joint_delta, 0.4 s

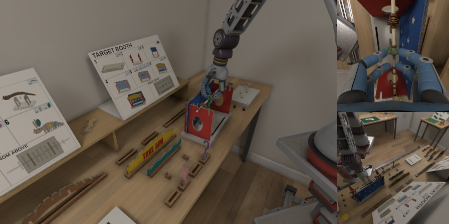R joints 73 31 118 13 28 -37, 403 -472 968, 12 -4 -99, 67 -74 11, 21, tips 18 -18 146, 18 19 146, -18 14 145, -18 -13 145. Torso joints 495. Base. Camera 783 239 1387, -20 -81 -55, -97 25 -2

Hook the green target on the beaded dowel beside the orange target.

R506519493530493467486t500504499i500495498m500500500r500500500 B500500500
